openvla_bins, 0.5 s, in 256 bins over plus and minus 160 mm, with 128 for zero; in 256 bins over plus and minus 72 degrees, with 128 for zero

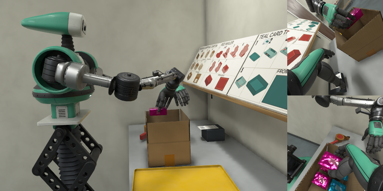R 81 71 1287, -33 94 6, -5 -7 100, 52, tips 15 11 124, 21 78 126, 4 79 125, -13 78 122, -28 77 109. L 225 55 1480, 27 96 -1, -14 5 99, 96, tips 15 12 123, 21 -106 124, 4 -107 125, -13 -107 122, -28 -104 102. Base. Camera 503, -6 -99 -14

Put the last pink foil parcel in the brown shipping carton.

122 213 149 128 128 128 99 128 128 128 128 128 128 128 128 128 128 128 128 128 128 128 128 128 128 128 128 128 255 128 128 128 128 128 128 128 128 128 128 128 128 128 128 128 128 128 128
